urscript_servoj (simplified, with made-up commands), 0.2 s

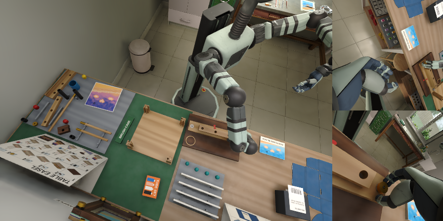R joints 116 16 -12 68 -65 -56 -78, 503 -229 43, 0 0 -100, -36 93 0, 33, tips 13 17 104, 20 63 105, 5 61 105, -8 34 55. L joints 130 50 64 94 56 -52 33, 474 140 244, -32 -91 -28, -39 -14 91, 20, tips 12 -23 105, 18 -55 105, 3 -55 105, -10 -56 102. Torso joints 647. Base. Camera 439 -750 962, -33 26 -91, 57 82 3
right: servoj([2.0197, 0.2777, -0.2098, 1.1840, -1.1404, -0.9698, -1.3641])
right: rq_move(152)
right: set_thumb([0.013, 0.017, 0.104])
right: set_index([0.020, 0.063, 0.105])
right: set_middle([0.005, 0.061, 0.105])
right: set_ring([-0.008, 0.034, 0.055])
left: servoj([2.2628, 0.8663, 1.1141, 1.6487, 0.9692, -0.9077, 0.5708])
left: rq_move(193)
left: set_thumb([0.012, -0.023, 0.105])
left: set_index([0.018, -0.055, 0.105])
left: set_middle([0.003, -0.055, 0.105])
left: set_ring([-0.010, -0.056, 0.102])
set_torso([0.647])
set_base([0.000, 0.000, 0.0000])

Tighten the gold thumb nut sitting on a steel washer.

right: servoj([1.9858, 0.2808, -0.1735, 1.1200, -1.1866, -1.0732, -1.3996])
right: rq_move(170)
right: set_thumb([0.013, 0.022, 0.104])
right: set_index([0.020, 0.058, 0.105])
right: set_middle([0.005, 0.057, 0.105])
left: servoj([2.2625, 0.8658, 1.1139, 1.6479, 0.9691, -0.9080, 0.5705])
left: rq_move(194)
left: set_index([0.018, -0.056, 0.105])
set_base([0.000, 0.000, 0.0002])
